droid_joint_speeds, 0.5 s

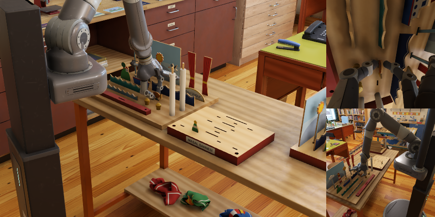R joints -34 48 -4 118 35 -4 -17, 525 249 54, 29 8 -95, 91 27 30, 14, tips 0 -20 175, 30 124 157, 0 17 178, -30 124 157. Torso joints 873. Base. Camera -412 -1423 917, 45 77 -44, 86 -50 0

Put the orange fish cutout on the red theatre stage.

[0.00, 0.00, 0.00, 0.00, 0.00, 0.00, 0.00, 0.99, 0.000, 0.013, 0.000, 0.000, 0.000, 0.000, 0.000, -0.012, 0.000, 0.000, 0.000, 0.000, 0.000, 0.000, 0.000, 0.000]
